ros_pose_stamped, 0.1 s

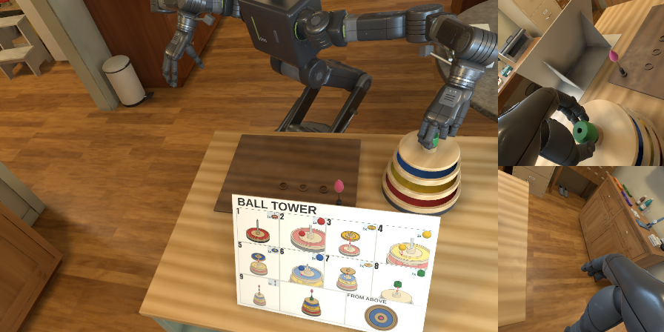R 501 38 262, 0 0 -100, 100 0 0, 96, tips 15 -12 123, 21 106 124, 4 106 125, -13 107 122, -28 104 102. L 261 751 206, 0 0 -100, -100 -8 0, 27, tips 16 -25 124, 24 -66 125, 6 -67 125, -10 -42 56, -22 -42 51. Base. Camera 933 1018 885, -34 -60 -73, -74 65 -19
right_pose: {position: {x: 0.5009, y: 0.0381, z: 0.2621}, orientation: {x: 0.707, y: 0.707, z: -0.001, w: 0.000}}
right_gripper: {position: 0.0960}
right_thumb: {thumb_x: 0.0149, thumb_y: -0.0120, thumb_z: 0.1231}
right_index: {index_x: 0.0211, index_y: 0.1057, index_z: 0.1242}
right_middle: {middle_x: 0.0039, middle_y: 0.1063, middle_z: 0.1253}
right_ring: {ring_x: -0.0125, ring_y: 0.1067, ring_z: 0.1216}
right_little: {little_x: -0.0281, little_y: 0.1044, little_z: 0.1022}
left_pose: {position: {x: 0.2611, y: 0.7512, z: 0.2056}, orientation: {x: -0.735, y: 0.678, z: 0.000, w: 0.001}}
left_gripper: {position: 0.0269}
left_thumb: {thumb_x: 0.0157, thumb_y: -0.0248, thumb_z: 0.1243}
left_index: {index_x: 0.0239, index_y: -0.0665, index_z: 0.1252}
left_middle: {middle_x: 0.0061, middle_y: -0.0671, middle_z: 0.1249}
left_ring: {ring_x: -0.0098, ring_y: -0.0422, ring_z: 0.0561}
left_little: {little_x: -0.0218, little_y: -0.0415, little_z: 0.0513}
base: {forward: 0.0000, left: 0.0000, turn_left: 0.000}

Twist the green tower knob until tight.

right_pose: {position: {x: 0.5015, y: 0.0380, z: 0.2618}, orientation: {x: 0.707, y: 0.707, z: -0.001, w: 0.000}}
left_pose: {position: {x: 0.2620, y: 0.7513, z: 0.2060}, orientation: {x: -0.689, y: 0.724, z: 0.000, w: 0.000}}
left_gripper: {position: 0.0267}
left_thumb: {thumb_x: 0.0147, thumb_y: -0.0248, thumb_z: 0.1243}
left_index: {index_x: 0.0239, index_y: -0.0675, index_z: 0.1252}
left_middle: {middle_x: 0.0061, middle_y: -0.0681, middle_z: 0.1249}
left_ring: {ring_x: -0.0099, ring_y: -0.0424, ring_z: 0.0558}
left_little: {little_x: -0.0215, little_y: -0.0415, little_z: 0.0514}
base: {forward: 0.0001, left: -0.0001, turn_left: 0.000}
